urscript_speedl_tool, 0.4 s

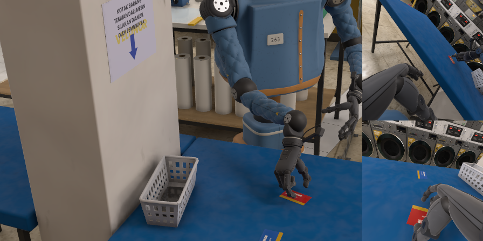R 311 934 1405, 30 91 -27, -74 5 -67, 37, tips 17 10 114, 27 83 116, 6 44 75, -13 40 66. L 527 919 1840, -91 34 -24, -37 -42 83, 96, tips 17 13 122, 29 -106 124, 6 -107 125, -18 -107 121. Camera 960, -2 43 90, 100 6 0

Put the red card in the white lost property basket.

speedl(in_tool([-0.022, 0.003, 0.049, 0.00, 0.00, 0.00]), a=5) # right
rq_move(156) # right
set_thumb([0.000, 0.000, 0.000]) # right
set_index([0.000, 0.000, 0.000]) # right
set_middle([0.000, 0.000, 0.000]) # right
set_ring([0.000, 0.000, 0.000]) # right
speedl(in_tool([0.000, 0.000, 0.000, 0.00, 0.00, 0.00]), a=5) # left
rq_move(0) # left
set_thumb([0.000, 0.000, 0.000]) # left
set_index([0.000, 0.000, 0.000]) # left
set_middle([0.000, 0.000, 0.000]) # left
set_ring([0.000, 0.000, 0.000]) # left
